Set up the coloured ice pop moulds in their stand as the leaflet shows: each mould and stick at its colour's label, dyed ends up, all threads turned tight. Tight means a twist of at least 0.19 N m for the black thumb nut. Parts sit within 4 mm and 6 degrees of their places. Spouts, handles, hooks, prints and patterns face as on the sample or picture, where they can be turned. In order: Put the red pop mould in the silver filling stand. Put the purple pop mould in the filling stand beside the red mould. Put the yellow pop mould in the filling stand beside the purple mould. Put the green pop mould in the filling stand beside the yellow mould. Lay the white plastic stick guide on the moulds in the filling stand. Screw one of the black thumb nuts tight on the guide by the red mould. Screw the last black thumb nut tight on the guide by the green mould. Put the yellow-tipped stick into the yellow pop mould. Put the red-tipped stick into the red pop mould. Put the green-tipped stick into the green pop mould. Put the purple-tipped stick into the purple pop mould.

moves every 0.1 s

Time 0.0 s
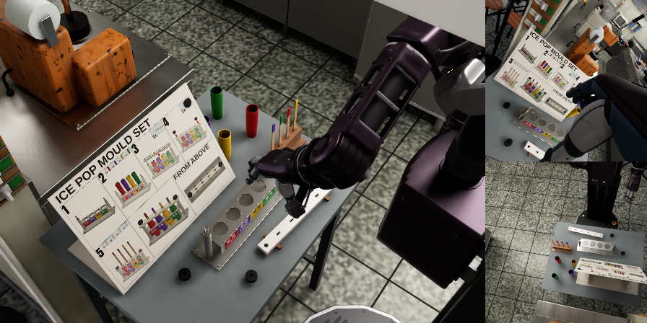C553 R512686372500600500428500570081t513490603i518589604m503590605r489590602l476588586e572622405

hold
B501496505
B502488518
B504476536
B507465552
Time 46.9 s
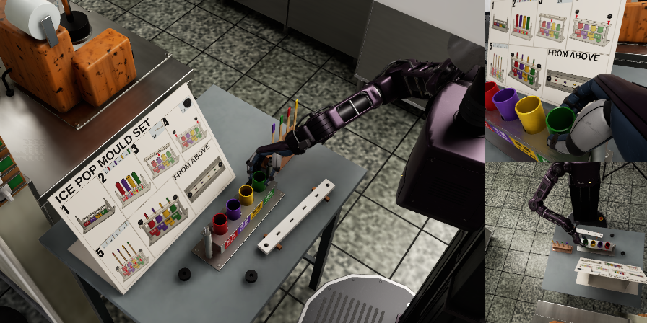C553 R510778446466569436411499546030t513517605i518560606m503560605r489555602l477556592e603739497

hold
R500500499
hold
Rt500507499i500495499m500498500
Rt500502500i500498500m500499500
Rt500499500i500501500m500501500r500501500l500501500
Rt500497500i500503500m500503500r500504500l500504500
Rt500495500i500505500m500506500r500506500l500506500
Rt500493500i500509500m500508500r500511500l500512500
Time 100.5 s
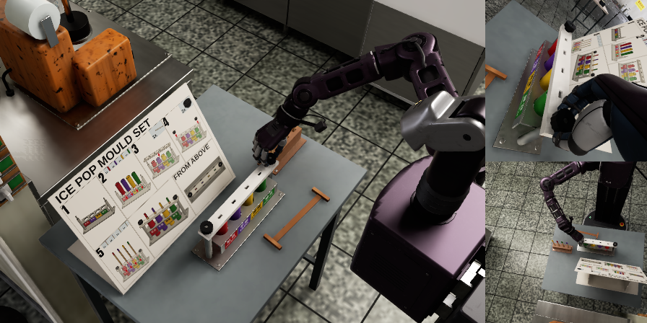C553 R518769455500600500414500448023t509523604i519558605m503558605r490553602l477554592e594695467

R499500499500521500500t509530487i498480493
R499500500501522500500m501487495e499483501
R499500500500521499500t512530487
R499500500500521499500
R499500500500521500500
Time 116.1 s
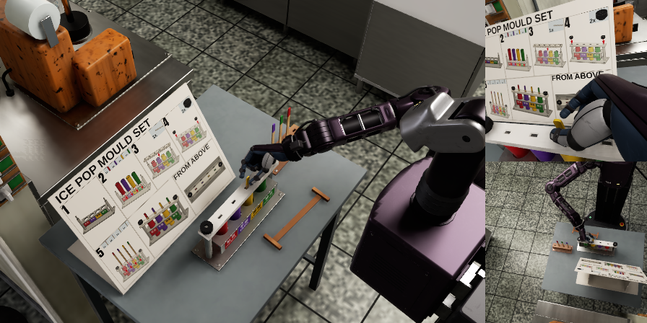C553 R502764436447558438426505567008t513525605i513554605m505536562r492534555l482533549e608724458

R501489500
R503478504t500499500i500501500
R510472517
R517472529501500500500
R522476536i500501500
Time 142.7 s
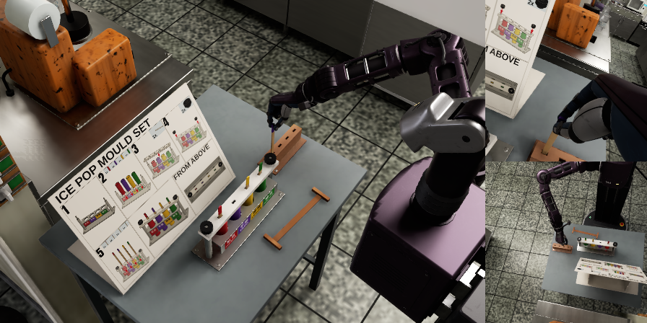C553 R520764479476593471424500565000t512533605i513547606m506537562r491534556l482533550e606691467

Rt500502499i500497499
Rt501503498i501496498m500500499r500500498l500500499
R500495499m500500498l500500498
R499485499i501498499r500500498
R499471498i500498499m500500498r500500498l500500498
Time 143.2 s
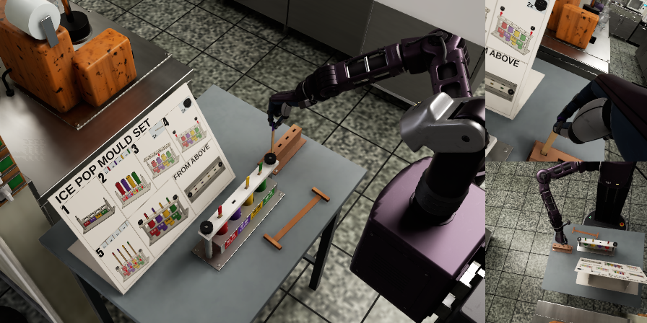C553 R520763479476593471424500565000t513533604i514546605m506537561r491534554l482533549e607690467

R498460495
R492455489e506478498
R484456480
R477460472
R473464468500501500500
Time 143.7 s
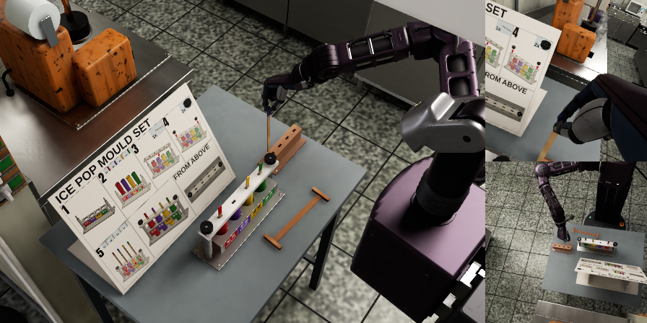C553 R514741472476593472424500565000t513534604i514546605m506537559r491534553l482533548e607681466

R473467466
R473470463e474481499
R474473459500501500500e471481498
R475478456
R477483452
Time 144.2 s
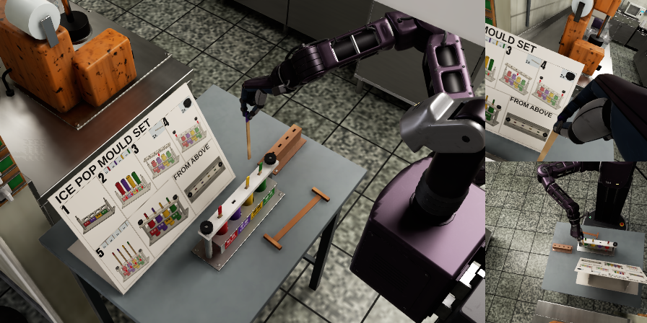C553 R501727454475593472425500567000t513534604i514546605m506537559r491534553l482533548e594672466

R480490450
R485497449500501500500
R490506450e467497494
R494511457e470502494
R498514469e477505495
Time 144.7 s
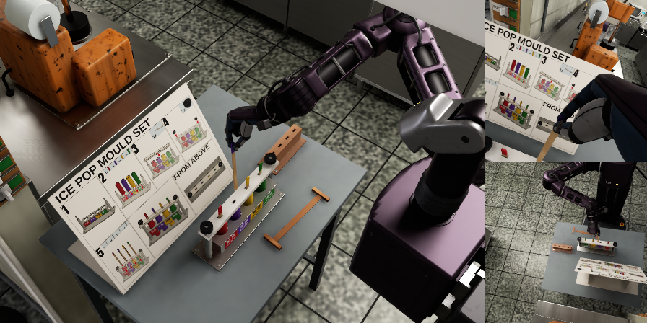C553 R494726430475593473426500567000t513534604i514546605m506537559r491534553l482533548e577670463

R500511482
hold
hold
hold
hold
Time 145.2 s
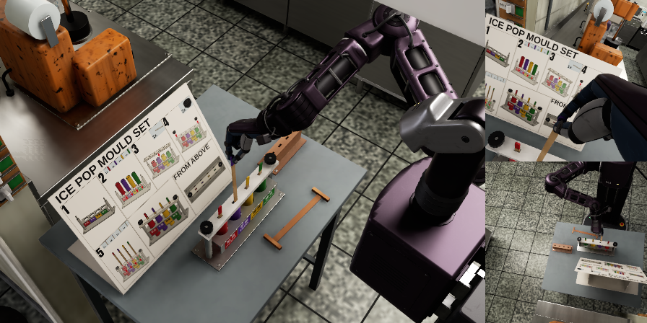C553 R494729425475593472426500567000t513534604i514546605m506537559r491534553l482533548e574671463

R501502497503499502500
R502504495505498504500
R502505496504498504500
R500505498
R500507499
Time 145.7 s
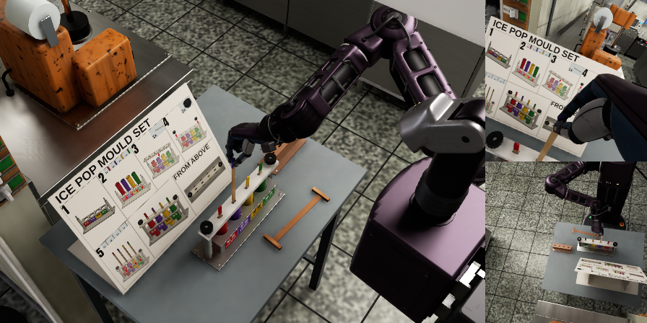C553 R495731425472593476425494565000t513534604i514546605m506537559r491534553l482533548e574674463

R500508499
R500506498
hold
Rt499503499i500497499
hold
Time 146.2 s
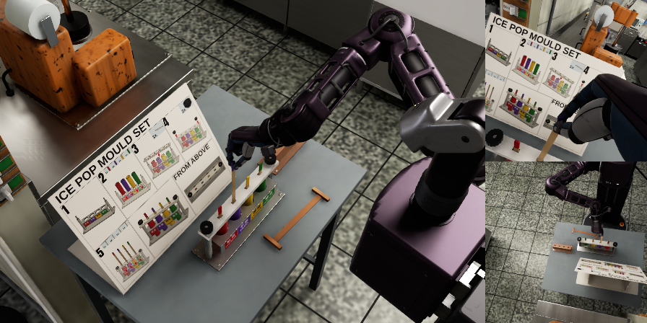C553 R495733424472593476425494565000t513534604i514546605m506537559r491534553l482533548e573676463

hold
R500511499500501500500
R500523499
R499533499500501500500e495523502
R499537500500501500500e493524500
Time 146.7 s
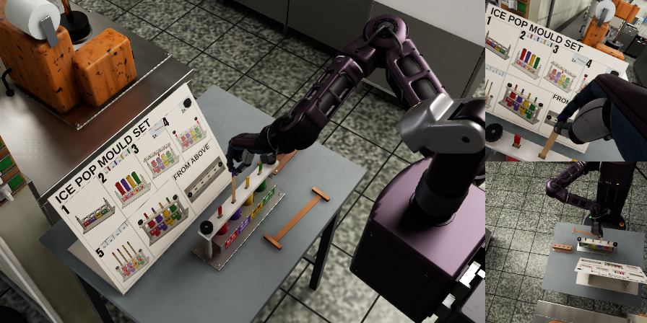C553 R494741425471593476425494566000t512534604i514546605m506537559r491534553l482533548e572682464

R500541499
R501540499500501500500t501502500
R501534498
R500527499
R500519499e497512498
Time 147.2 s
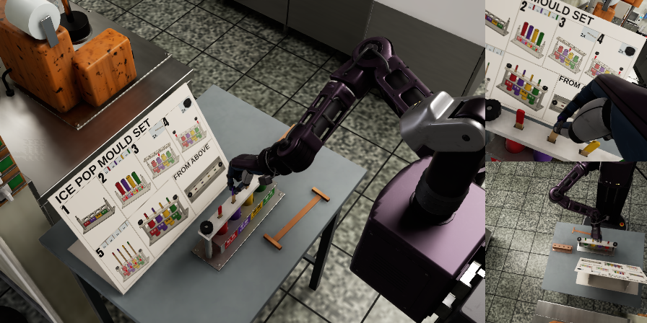C553 R495760425471593476426494567000t512534605i514546605m506537559r491534553l482533548e570696463

R500513499
R500506499
hold
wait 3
Rt500501500i500499500
Rt500499500i500501500
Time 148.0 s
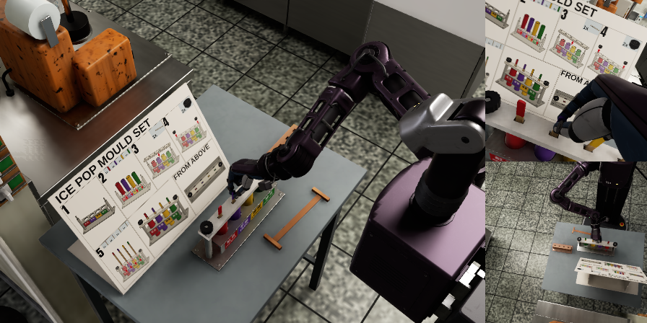C553 R495763425471593476426494567000t512533605i513547605m506537559r491534553l482533548e570697463

Rt500497500i500503500
Rt500494500i499505500
Rt500492500i499507500m500500501r500500501l500500501
Ri499505500m500500502r500500502
hold
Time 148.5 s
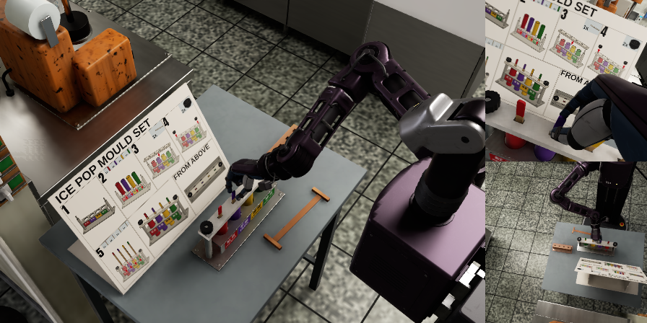C553 R495763425471593476426494567007t512526605i513553605m506537561r491534554l482533548e570697463

Rr500500502l501500501
Rm500500501l501500501
hold
Rl500500501
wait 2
R500490498
R501479499t500494500i500506500
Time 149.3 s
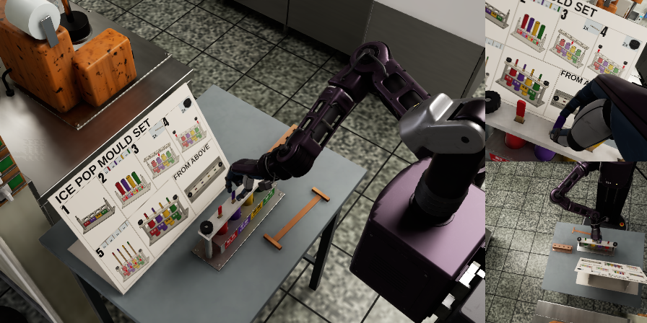C553 R495762425471593476426494567008t512525605i513554605m506537562r491534555l482533550e570697463

R506467502t500486500i500514500
R512459506
R521457510i500509500e530465508
R527460513e538466507
R533468515e545474505
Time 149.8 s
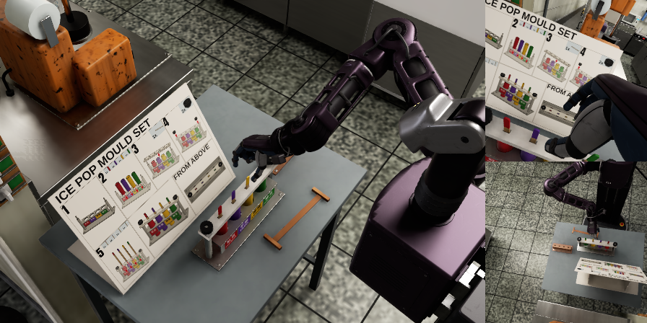C553 R502743429471593476426494567028t512511605i513568605m506537562r491534555l482533550e581683466

R535480515
R529496512
R519507508
R508509503
hold
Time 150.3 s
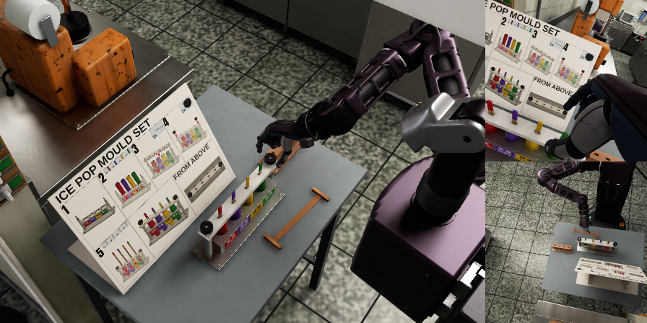C553 R515740435471593476426494567029t512511605i513568605m506537562r491534555l482533550e597681467

hold
hold
R500499499
hold
hold
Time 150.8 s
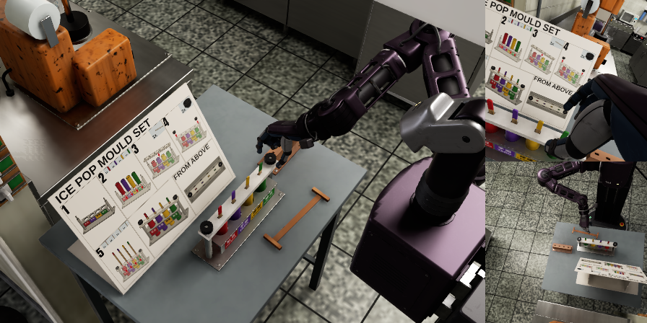C553 R515741435471593476426494567029t512511605i513568605m506537562r491534555l482533550e597682467

hold
hold
hold
hold
hold
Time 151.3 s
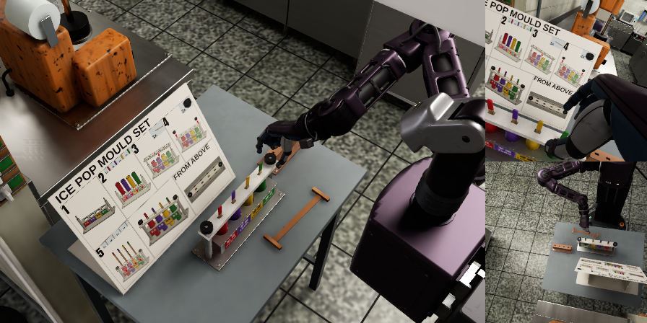C553 R515741435471593476426494567029t512511605i513568605m506537562r491534555l482533550e597681467

done
